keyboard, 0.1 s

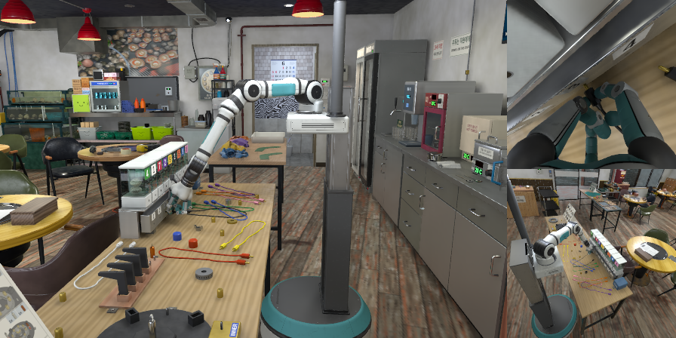R -376 548 1689, -52 85 7, 85 52 -11, 39, tips 0 28 100, 14 2 143, 16 22 108, -16 22 108, -13 4 142. Base. Camera 1418, 0 21 98, 100 1 0

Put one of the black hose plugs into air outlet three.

-
